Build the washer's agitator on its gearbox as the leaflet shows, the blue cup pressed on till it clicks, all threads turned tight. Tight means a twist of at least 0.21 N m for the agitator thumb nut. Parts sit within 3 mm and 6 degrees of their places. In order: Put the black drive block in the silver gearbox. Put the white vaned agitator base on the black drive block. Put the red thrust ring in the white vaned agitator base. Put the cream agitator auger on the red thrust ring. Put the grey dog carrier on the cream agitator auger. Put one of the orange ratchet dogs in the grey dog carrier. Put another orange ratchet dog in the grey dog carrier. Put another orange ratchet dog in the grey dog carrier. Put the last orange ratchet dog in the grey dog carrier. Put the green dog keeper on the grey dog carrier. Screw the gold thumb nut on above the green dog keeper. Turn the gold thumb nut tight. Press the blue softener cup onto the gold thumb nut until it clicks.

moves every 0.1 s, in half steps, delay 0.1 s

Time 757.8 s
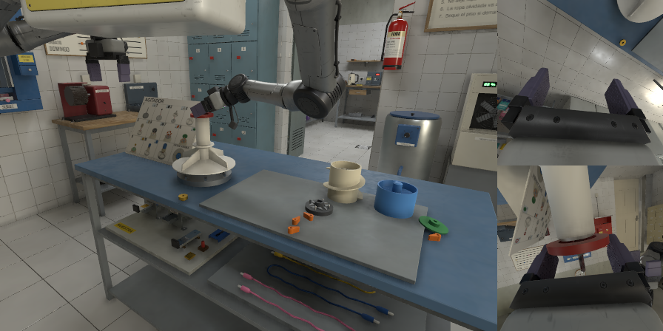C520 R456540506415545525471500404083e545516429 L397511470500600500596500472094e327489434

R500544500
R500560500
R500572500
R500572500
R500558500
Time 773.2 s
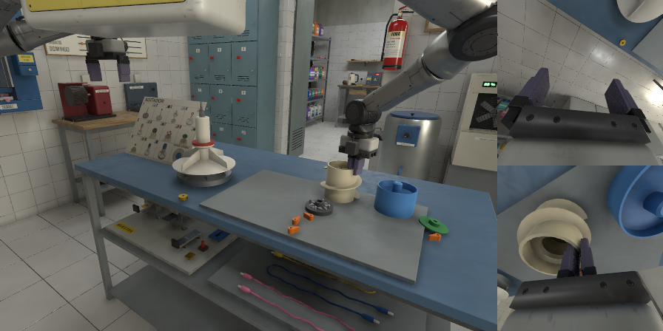C520 R582576449500600500569500427007e604481387 L397511470500600500596500472094e327489434

hold
R500486502
R496468503
R481454510
R464448515500500500500
R449448522
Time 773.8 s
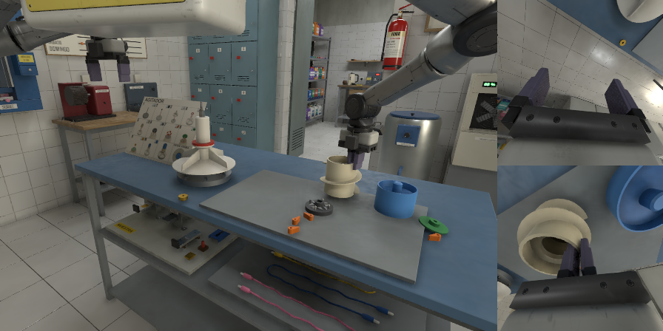C520 R580569450500600500569500427007e605478387 L397511470500600500596500472094e327489434

R444452525
R434450529
R425444533500498500500e490496543
R419442534e487496549
R417440536e484498554
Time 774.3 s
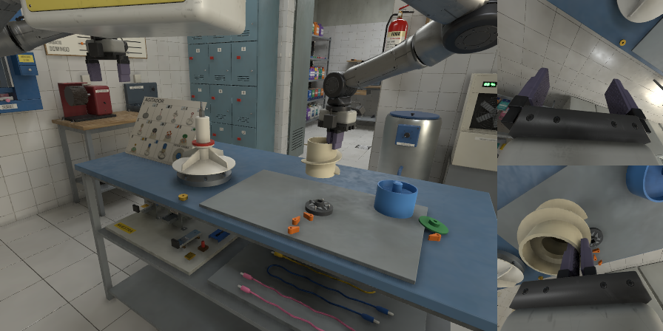C520 R562555458501600500569499428007e603477396 L397511470500600500596500472094e327489434

R415440534e480498557
R417440534e475498562
R417440536e471498564
R417440536500498502500e468494567
R417440534
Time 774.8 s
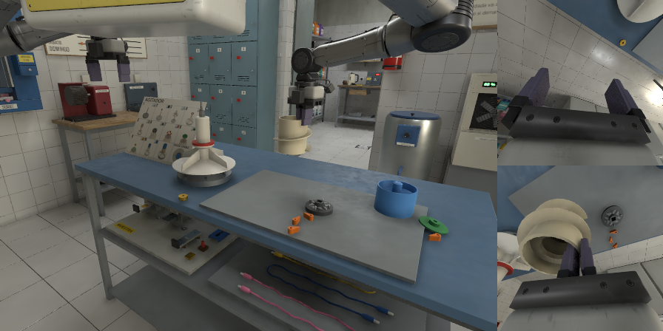C520 R540539467501600500569499428007e596477413 L397511470500600500596500472094e327489434

R417440534
R415440534
R417438536
R417440536500498500500
R417440534
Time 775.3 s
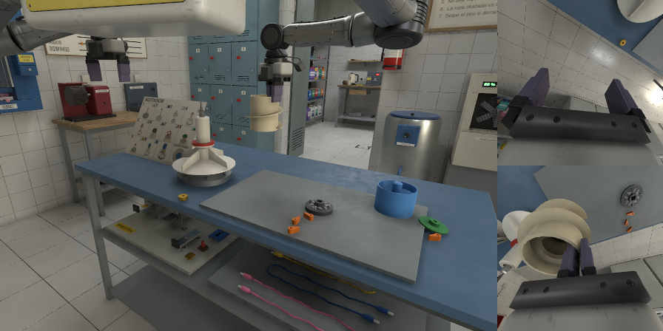C520 R517523477500600499570499428007e583474432 L397511470500600500596500472094e327489434

R415440534e437474567
R417440536e435468563
R417442536
R413446535502498502500
R409454538
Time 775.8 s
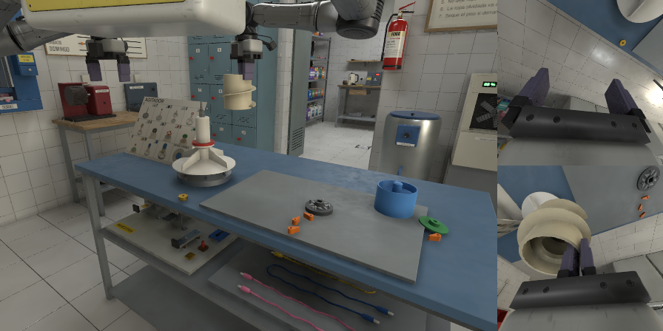C520 R494507486501600499570499429007e564467449 L397511470500600500596500472094e327489434

R409462538
R411482537
R421500533500498500500
R436520526
R453534519e451510511
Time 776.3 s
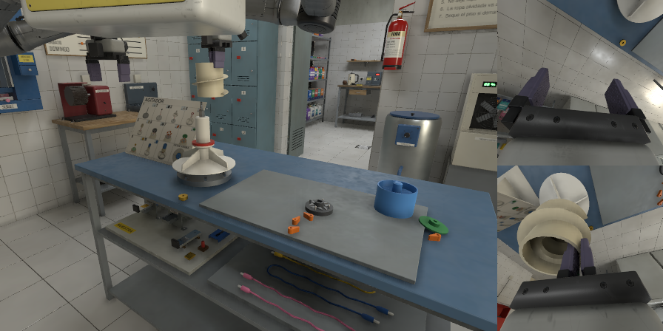C520 R471502495501600499571499430007e542465459 L396511470500600500596500472094e327489434

R472550511e472518503
R489556506
R498550502
R500536500
R500518500
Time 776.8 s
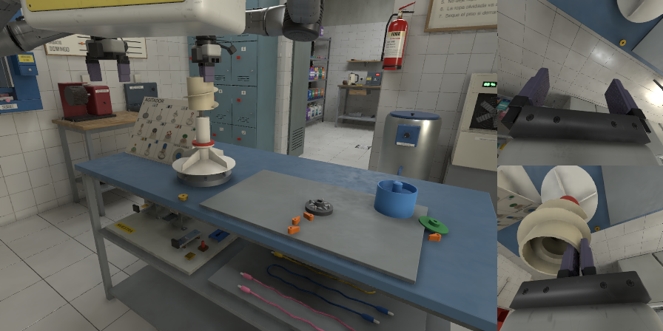C520 R466514498501600499572499430007e537470459 L397511470500600500596500472094e327489434

R500506500
hold
hold
R502508502502500502500
R502520502
R502524502
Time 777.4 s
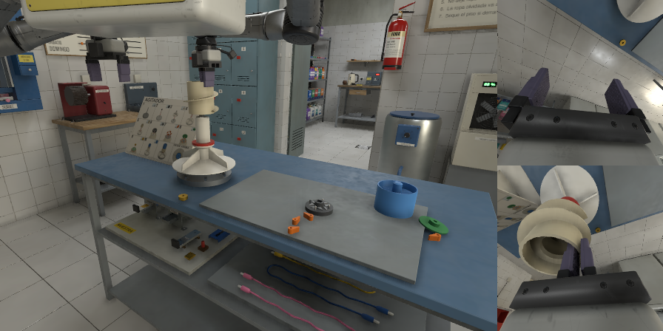C520 R466518498500600500572500430007e538472458 L397511470500600500596500472094e327489434

R500522500500500502500
R500526500
R500532500
R500546500
R500560500
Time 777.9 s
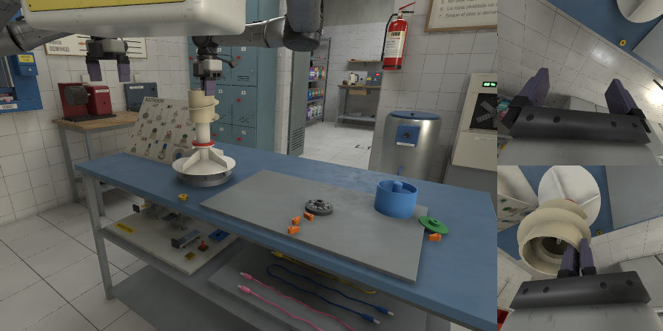C520 R466526498499600500572501430007e537477457 L397511470500600500596500472094e327489434

R500562500e493526493
R500552500e493518495
R500538502
R500530500
R498522500
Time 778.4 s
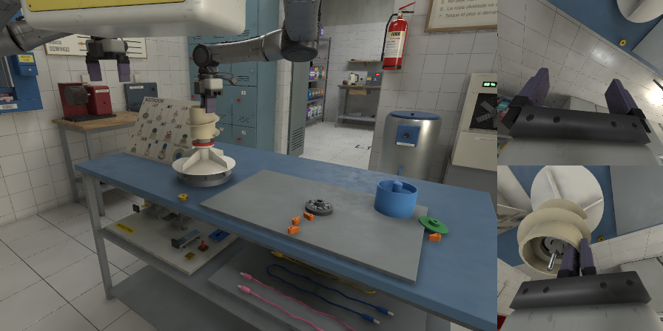C520 R466540498499600500572501430007e535483455 L397511470500600500596500472094e327489434

R498516500
R500508502
R500504500500500500508
R500500500
hold
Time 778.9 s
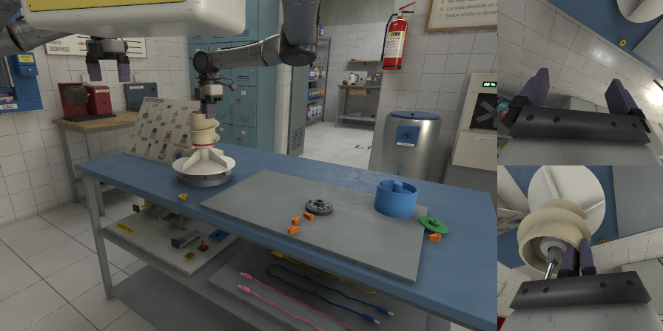C520 R466543498500600500572500430008e535484454 L397511470500600500596500472094e327489434

hold
hold
hold
R500484500
R500466500
R500444500
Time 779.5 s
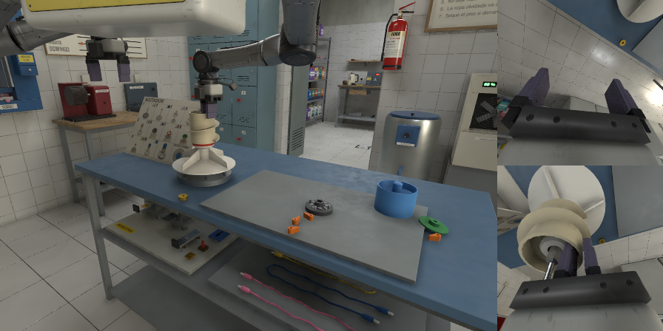C520 R466541498499600500572501430015e535483455 L397511470500600500596500472094e327489434

R504434499
R515450491
R527474483500498500516
R536500473e543496490
R539516470500498500500
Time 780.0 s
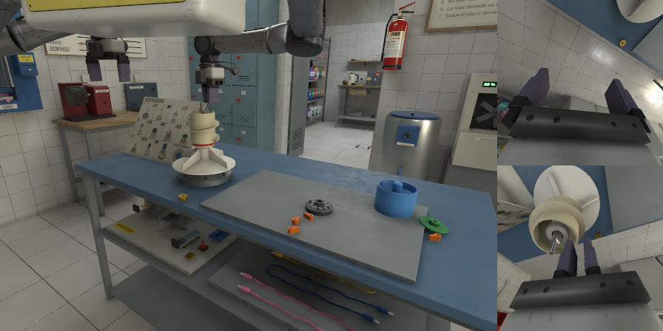C520 R470529495499600501572501431015e543478455 L397511470500600500596500472094e327489434

R541524470500496500500
R545528467
R554536461500498500500
R565542455500496500500
R572548448
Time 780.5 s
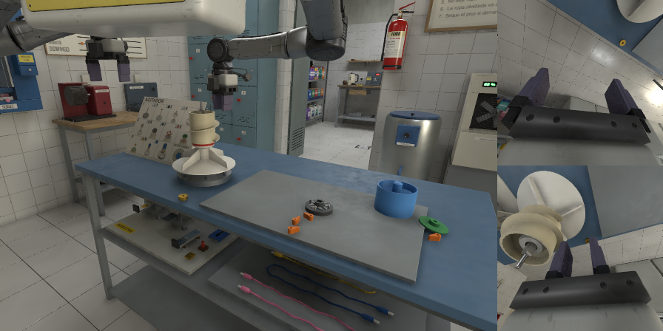C520 R483537486499600501574501433031e557483447 L397511470500600500596500472094e327489434

R577550445498496498500e572512452
R577550445498494498500
R577548447500494500500
R577550443500496500500
R577552443500496500500
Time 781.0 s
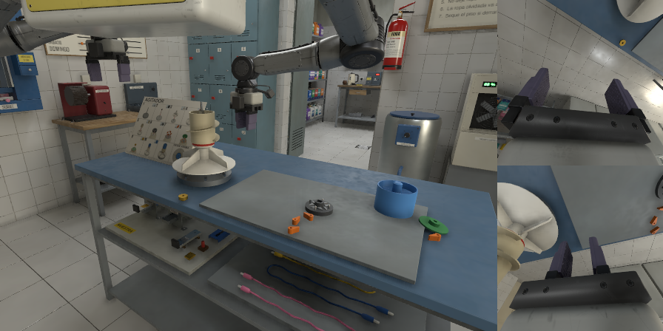C520 R503550471499600500577501436031e576487432 L397511470500600500596500472094e327489434

R577552445500496500500e559504436
R579550444500496500500
R579550444500496500500
R577550445500494500500
R575550445
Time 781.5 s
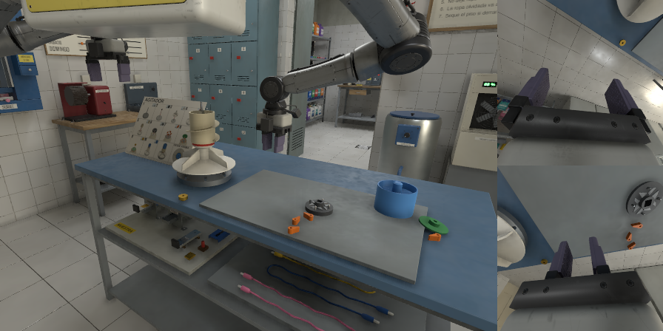C520 R525564456499600501579501439031e591488413 L397511470500600500596500472094e327489434

R577550445500496498500e537492436
R579550444500496498500e533488439
R577548447500494500500e530490441
R572546448e524494445
R563540456500496500500e518494454
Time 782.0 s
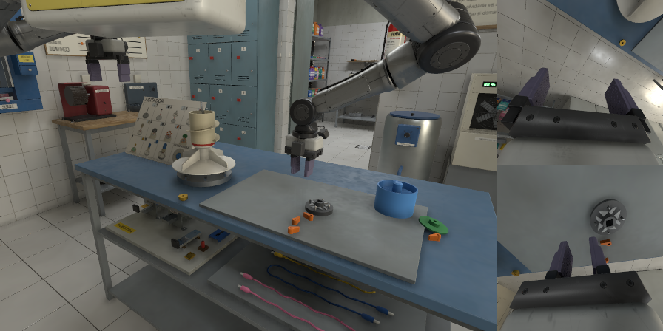C520 R545577441500600500582501443031e599486397 L397511470500600500596500472094e327489434

R545528469e511494470
R529520480
R512510490
hold
hold
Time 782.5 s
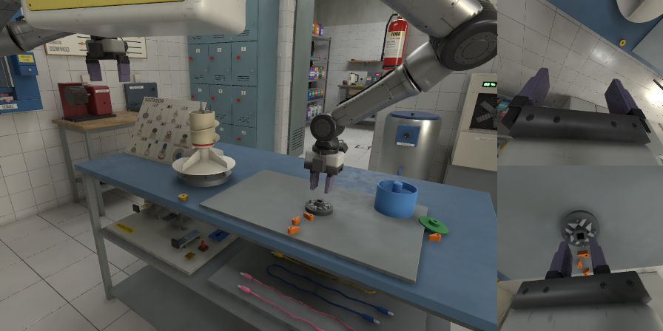C520 R554583434500600500583501444031e601485392 L397511470500600500596500472094e327489434

hold
hold
R500512500
R500526500
R500538500500498498500
R498544500
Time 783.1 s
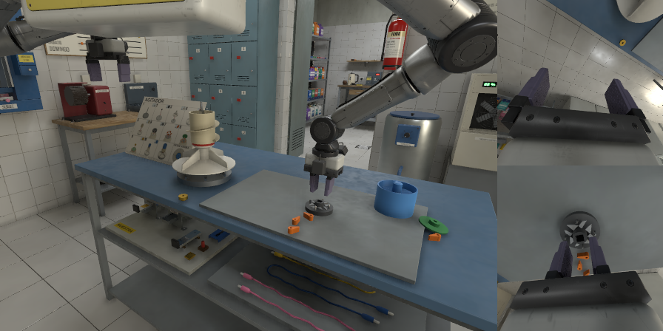C520 R554587435500600500583500444031e599488393 L397511470500600500596500472094e327489434

R498540500
R500528500
R502514500
hold
hold
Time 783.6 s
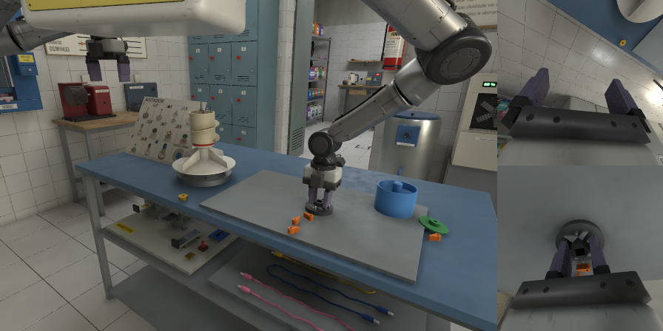C520 R554594435500600500583500445031e597492394 L397511470500600500596500472094e327489434

R500500500500500500491
hold
hold
hold
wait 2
R500500500498500500494
